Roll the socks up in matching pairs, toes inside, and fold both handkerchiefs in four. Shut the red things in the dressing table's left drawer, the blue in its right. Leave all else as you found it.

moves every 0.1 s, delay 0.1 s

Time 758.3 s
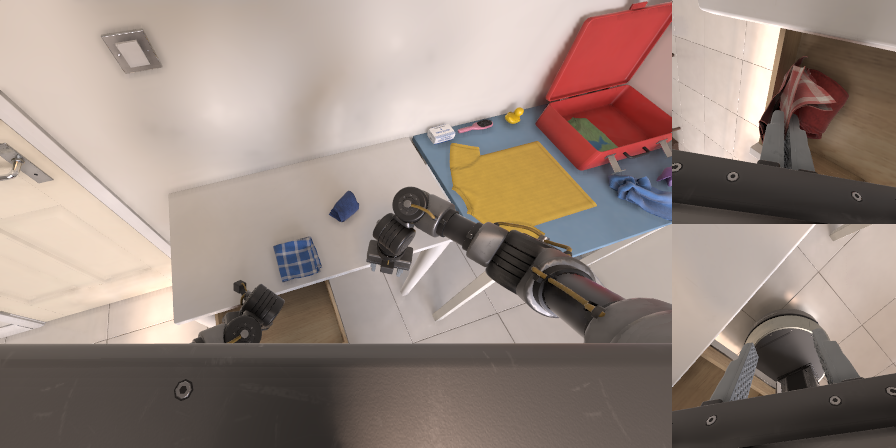C560 R541702328506600498597493475060e587621299 L437715287449585485581553525003e411639251 E500560

L512505504
L511505504500500499500
L511504504
L511504505500500499500
L512505505
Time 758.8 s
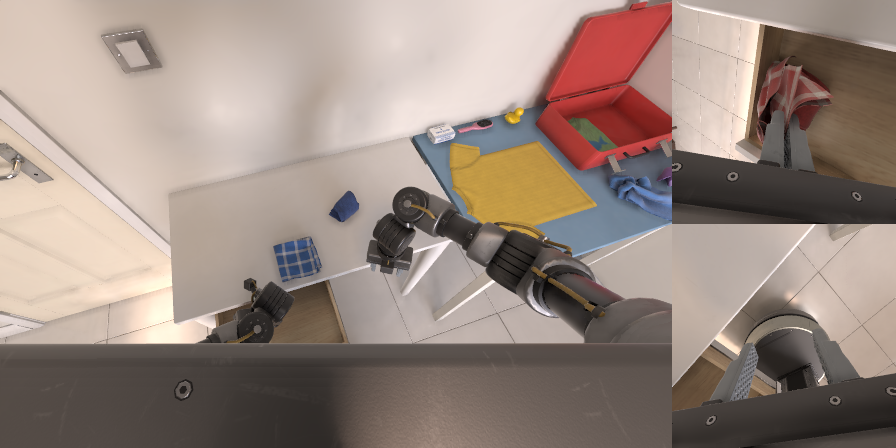C560 R541702328506600498597493475060e587621299 L443718289450586485582552525003e418641253 E500560

L512505505501500499500
L511504504501500499500
L512504504
L511504504500500499500
L512505505501500498500
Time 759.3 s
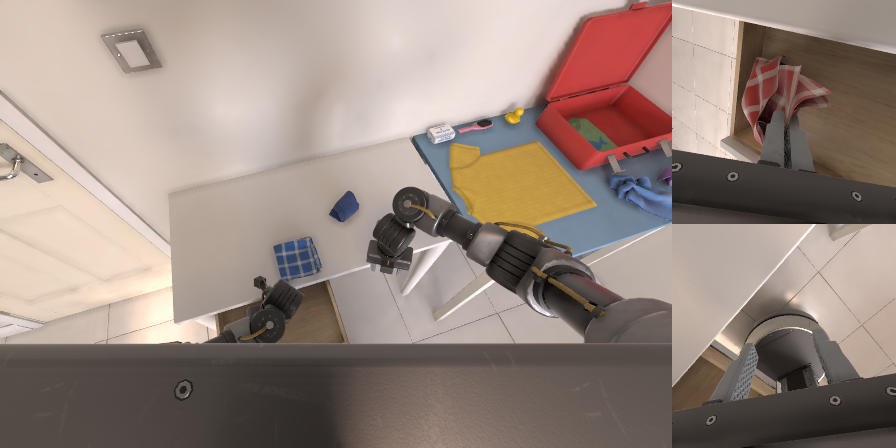C560 R541702328506600498597493475060e588621299 L450720292452587486583550525003e424642254 E500560

L511505505
L511504504500500499500
L511504505500500499500
L512505505
L512505504501500499500
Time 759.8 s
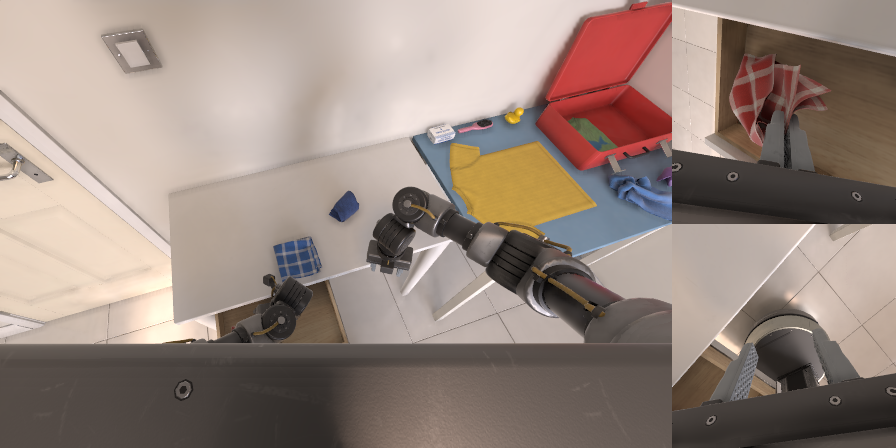C560 R541702328506600498597493475060e588621299 L455723294454588486584548526003e431643255 E500560

L509504503
L506502502500500499500
L503501501500500499500
hold
hold
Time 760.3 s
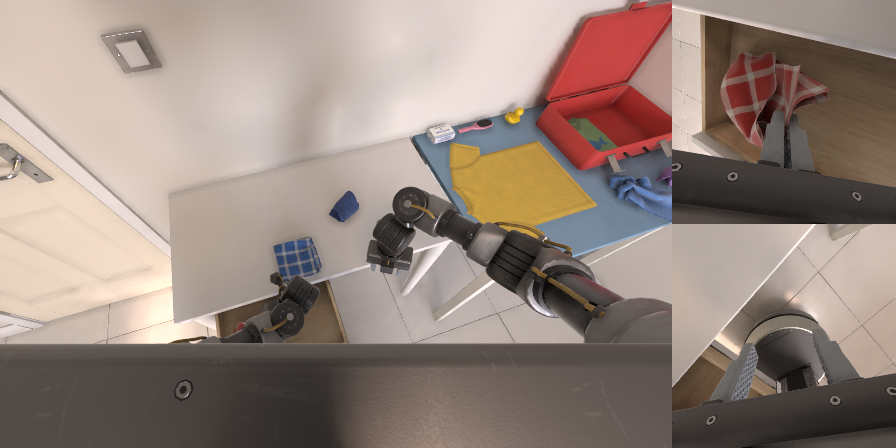C560 R541702328506600498597493475060e587621299 L459724295455588487584547526003e434643256 E500560

hold
L502500501
L504501502
L507502503
L508502503
L509503503
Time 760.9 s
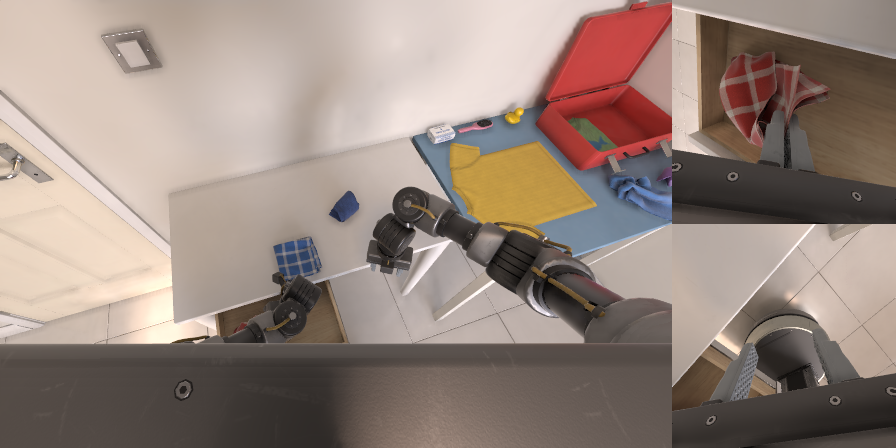C560 R541702328506600498597493475060e588621299 L461725296455588486584547526003e437643257 E500560

L509503503500500499500
L509503503
L508504503
L508504503
L508504502500501499500
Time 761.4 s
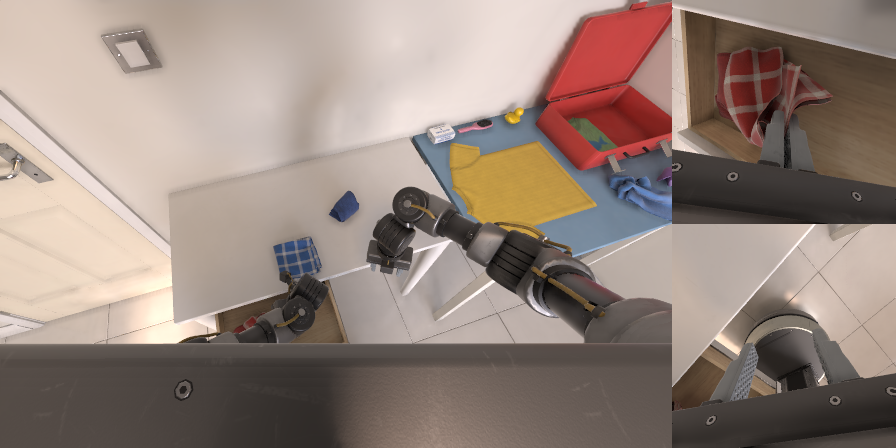C560 R541702328506600498597493475060e588621299 L465727298456589486585546526003e442643258 E500560

L508504502
L508505502
L507505502
L507505500
L508506500
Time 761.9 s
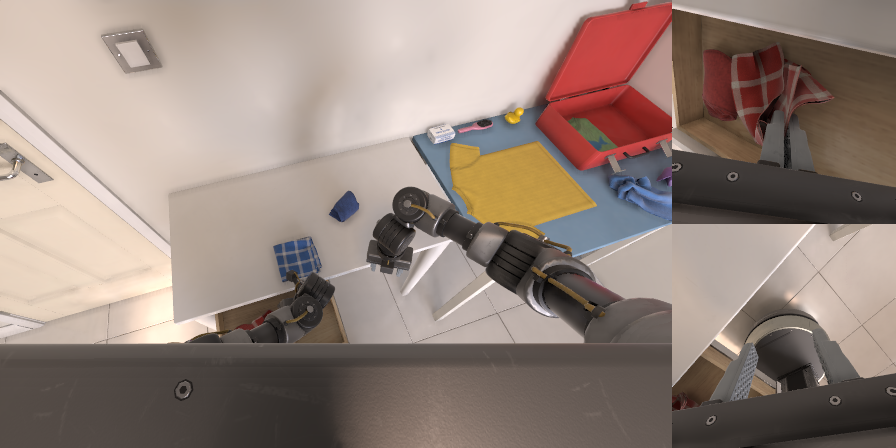C560 R541702328506600498597493475060e587621299 L470730299456589487585546525003e448642259 E500560

L508506499
L508506499
L506506499
L505505499
L504504499
